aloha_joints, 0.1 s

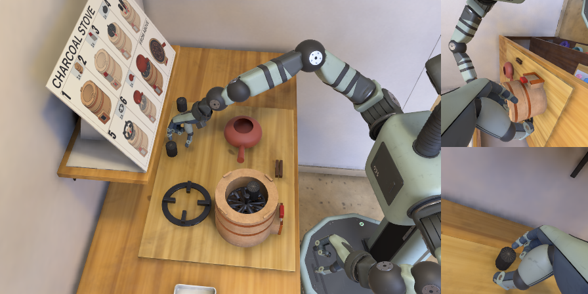R joints 132 19 27 71 32 -14 14, 698 -245 95, 24 34 -91, 81 -59 -1, 31, tips 12 10 105, 12 70 105, 5 36 62, -8 34 55. L joints 152 76 69 119 59 -42 -136, 409 232 192, 60 -14 -78, 23 97 0, 25, tips 12 -14 104, 13 -65 105, 5 -37 62, -9 -34 56. Torso joints 591. Base. Camera 694 575 1128, -9 -60 -80, -99 15 0
[2.660, 1.331, 1.202, 2.078, 1.028, -0.733, -2.372, 0.31, 0.012, -0.014, 0.104, 0.013, -0.065, 0.105, 0.005, -0.037, 0.062, -0.009, -0.034, 0.056, 2.298, 0.333, 0.475, 1.233, 0.564, -0.239, 0.237, 0.38, 0.012, 0.010, 0.105, 0.012, 0.070, 0.105, 0.005, 0.036, 0.062, -0.008, 0.034, 0.055, 0.591, 0.000, 0.000, 0.000]

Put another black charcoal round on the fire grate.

[2.661, 1.333, 1.202, 2.080, 1.029, -0.734, -2.372, 0.30, 0.012, -0.014, 0.104, 0.013, -0.066, 0.105, 0.005, -0.037, 0.062, -0.009, -0.034, 0.055, 2.211, 0.362, 0.454, 1.123, 0.484, -0.262, 0.184, 0.39, 0.012, 0.010, 0.105, 0.013, 0.069, 0.105, 0.005, 0.037, 0.062, -0.008, 0.034, 0.055, 0.591, 0.000, 0.000, 0.000]
